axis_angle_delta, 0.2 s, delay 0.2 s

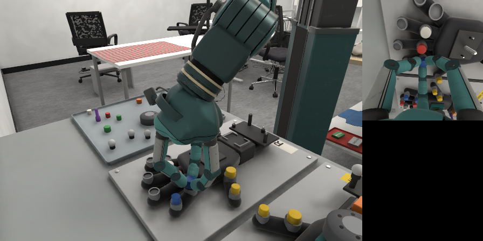R 240 538 59, 0 -1 -100, -94 -33 0, 10, tips 0 -12 150, 12 7 151, -11 6 151. Base. Camera 211 845 332, 12 -88 -47, -99 -12 -3

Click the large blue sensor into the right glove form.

position: 0.0 -0.1 0.6; gripper: 2.4; thumb: 0.0 2.4 -1.5; index: -3.2 -1.8 -2.6; middle: 3.1 -1.8 -2.6
base: 0.0 0.0 0.0
